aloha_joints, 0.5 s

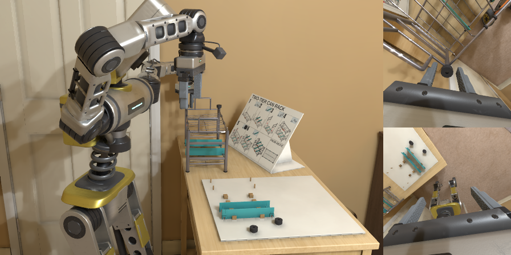R joints 147 30 -105 100 -40 98 -114, 326 -102 476, 0 0 -100, 0 -100 0, 110. L joints 81 115 -90 45 -81 87 -114, 19 778 207, 0 0 -100, -68 -73 0, 47. Torso joints 457. Base. Camera 657 -1126 742, -29 91 -31, 95 31 1
[1.407, 2.011, -1.575, 0.779, -1.413, 1.514, -1.987, 0.42, 2.558, 0.531, -1.834, 1.745, -0.705, 1.706, -1.983, 1.00, 0.457, 0.000, 0.000, 0.000]

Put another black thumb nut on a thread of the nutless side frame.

[1.255, 2.061, -1.308, 0.866, -1.445, 1.653, -1.884, 0.42, 2.558, 0.531, -1.834, 1.746, -0.705, 1.706, -1.983, 1.00, 0.457, 0.000, 0.000, 0.000]
